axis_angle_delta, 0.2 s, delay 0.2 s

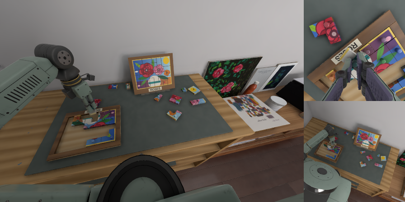R 608 215 82, 1 0 -100, -62 -79 -1, 9. Base. Camera 234 -16 465, 67 -14 -73, -20 -98 0

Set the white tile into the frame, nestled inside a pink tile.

position: -2.3 -0.4 -0.8; rotation: -0.03 0.01 -1.00 13.6; gripper: 0.0
base: 0.0 0.0 0.0
